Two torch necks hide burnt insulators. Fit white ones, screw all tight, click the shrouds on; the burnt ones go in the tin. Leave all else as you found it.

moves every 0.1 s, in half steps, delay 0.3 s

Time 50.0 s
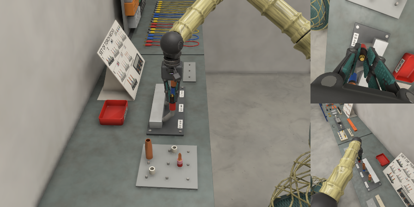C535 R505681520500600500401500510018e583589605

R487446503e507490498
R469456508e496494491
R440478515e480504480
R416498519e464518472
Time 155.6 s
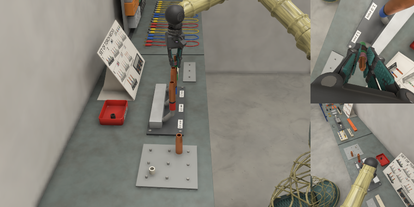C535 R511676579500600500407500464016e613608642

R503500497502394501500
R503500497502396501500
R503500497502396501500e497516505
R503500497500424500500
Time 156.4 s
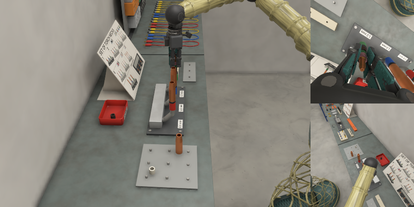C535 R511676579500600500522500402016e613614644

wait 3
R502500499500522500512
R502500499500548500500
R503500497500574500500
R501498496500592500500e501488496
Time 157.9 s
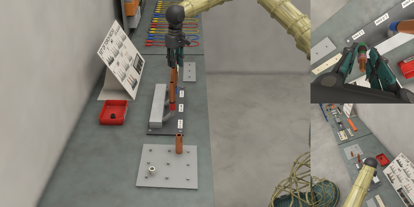C535 R512676579500600500409500459028e614606642

R500500500498602499500e503480490
R501498498498602499500
R500498500500602500500e503476488
R501498498500602500500
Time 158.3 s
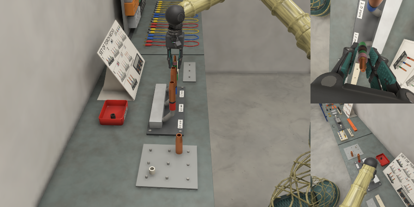C535 R511676579500600500406500535028e614602640

R502500499500604500500e502472484
R501498498500604500500
R501498498500604500500e501468480
R501498498498604499500
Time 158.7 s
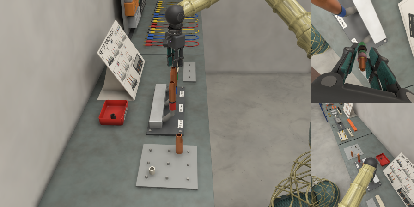C535 R512676579500600500448500585028e615598637

R500498500498602499500e502466478
R500498500500596500500
R501498498500560500500e500476484
R501498498500522500500
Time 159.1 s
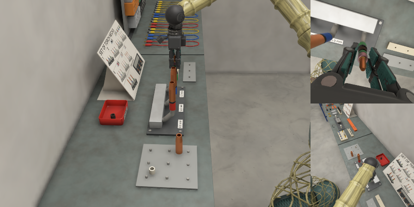C535 R512676579500600500532500595028e616589632

hold
hold
R501500498500478500471
R501498498502452501500e498520514
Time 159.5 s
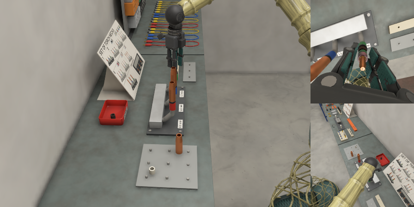C535 R512676579500600500564500577028e616585630

R500500500502426501500
R500500500500406500500e498538524
R501500498500398500500
R501500498500396500500e498538522
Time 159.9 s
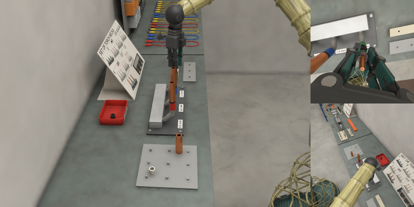C535 R512676579500600501544500590018e615589632

R501500498500396500500
R501500498500396500500e497534520
R501500498500396500500
R501500498500396500500e498530516
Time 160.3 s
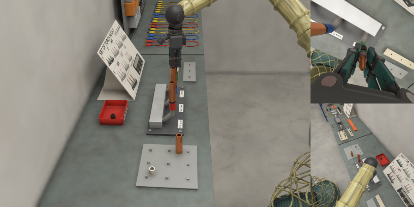C535 R511676580500600500470500596017e615596637

R503500497500396500500
R503500497500396500500
R503500497500396500500e499526512
R503500497502396501500
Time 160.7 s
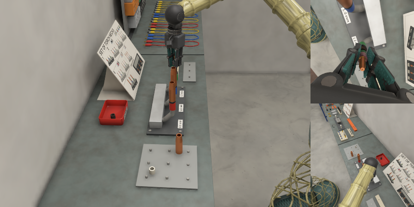C535 R511676580500600500412500548017e614602640

R503500497500396500500e497524510
R503500497500396500500
R503498497500396500500
R503498497500396500500e499522510
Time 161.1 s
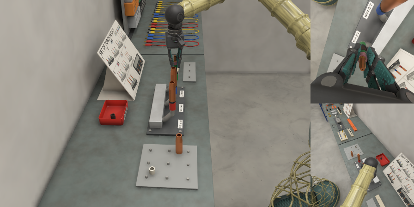C535 R511676580500600500404500472017e613607642

R505496497500396500500
R505496497500396500500
R505494497502398501500e498516506
R503494497502404501500
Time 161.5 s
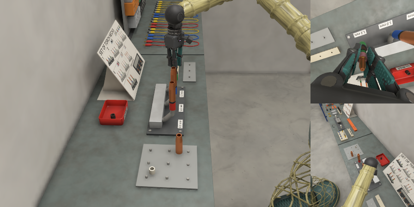C535 R511676579500600500451500413017e613611643

R504496499501438498500
R502496499
hold
R501498498500500500500
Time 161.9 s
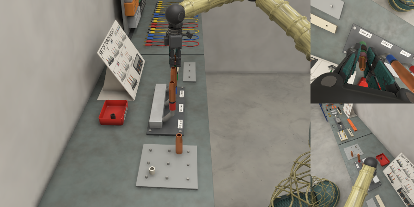C535 R512675579500600500520500402017e613613644

hold
R501496498
R499486498
R499470496500502500500
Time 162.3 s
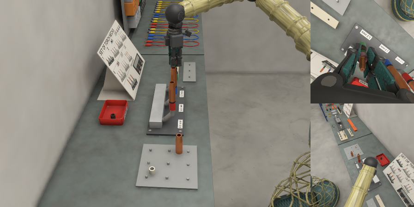C535 R512675579500600500524500403017e613613644

R499446487500508500500
R496428474500516500500e492470483
R489422447502526501500
R485432422500534500500
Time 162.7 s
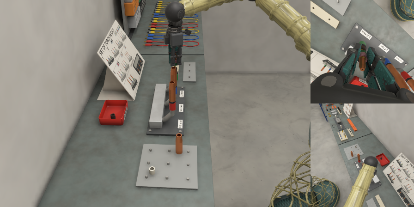C535 R512671579500600500522500402017e613611643

R478448401500542500500
R477462391500548500500e448442432
R475476384500550500500e445448427
R473488383498550501500e446450424
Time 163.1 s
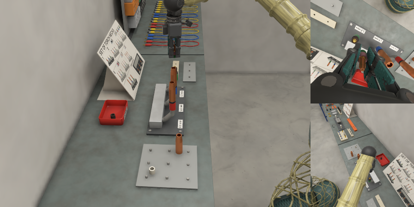C535 R509656566500600500501500400017e606599633

R475496382498550501500e447452420
R476502380498550499500e448458416
R475508382500550500500e447462412
R475516384499552502500e449466410
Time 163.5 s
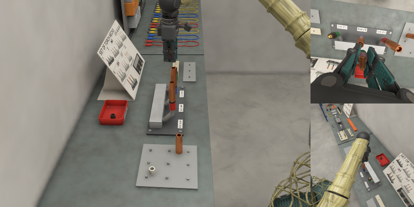C535 R504651542500600500464500407017e595588616

R474526386498552501500e452472409
R476536388498550501500e452480409
R477550392499550502500e452488409
R478564401499550502500
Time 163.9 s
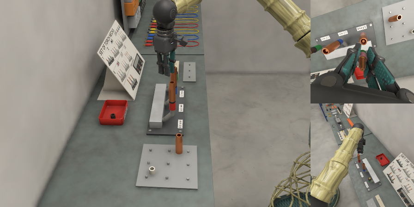C535 R499654516500600501432501427017e584580596

R481578414498550501500
R483588425498550501500
R485600438498550499500e458520433
R489608449499548502500e460526442
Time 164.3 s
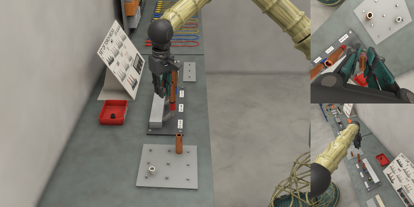C535 R495663496500600501412501453017e576578580

R493616465499544502500
R495614478498536501500
R497608487498526501500
R498598493500516500500e471538478
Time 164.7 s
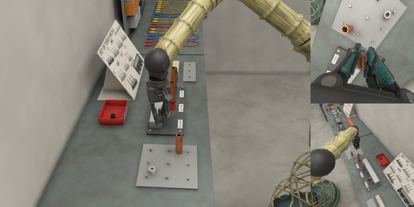C535 R492687481500600501400500492017e565583561

R500572500500508500500
R501550502
R502530501
R502520501
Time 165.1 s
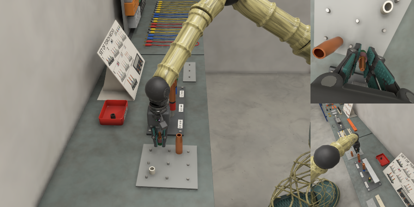C535 R491709478501600500400501510017e559591555

R500510500
hold
hold
R500502500500500500516
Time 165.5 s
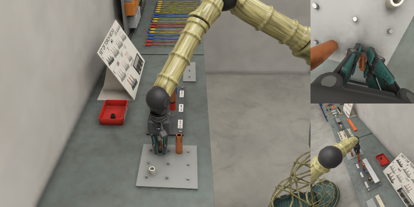C535 R491715478500600500400500510017e558593554

R500500500
R499498502
hold
hold
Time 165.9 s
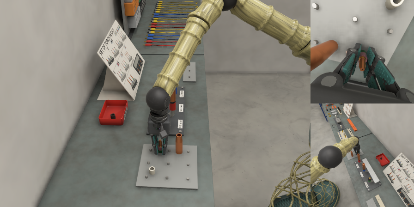C535 R491715478500600500400500510023e558593554

hold
R501500498
hold
hold
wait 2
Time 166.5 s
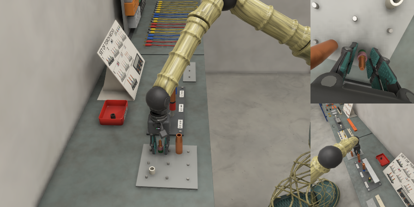C535 R491715478500600500400500510033e558592554

hold
R499500502
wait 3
R500482500
R500462500
R502434501e519474513
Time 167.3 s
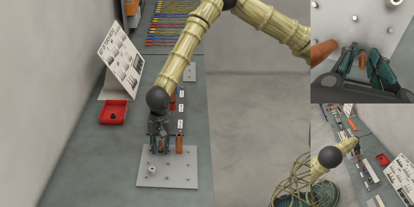C535 R491715479500600500400500510033e558592555

R502412501e526466517
R499392502e533456517
R502384507e536454520
R505380520e540454527
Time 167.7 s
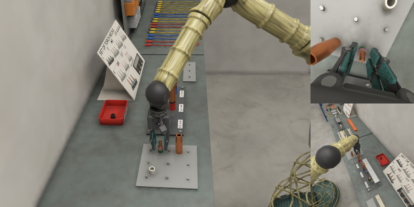C535 R491705479500600500400500510033e562587557

R508384533e545456535
R511392553e547460548
R513402568e551466557
R517416583e554472568
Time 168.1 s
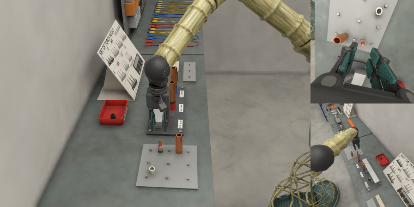C535 R492683481500600500400500510033e568579561

R523432595e555480574
R524446606e555486581
R524458612e555494583
R525472616e556502585
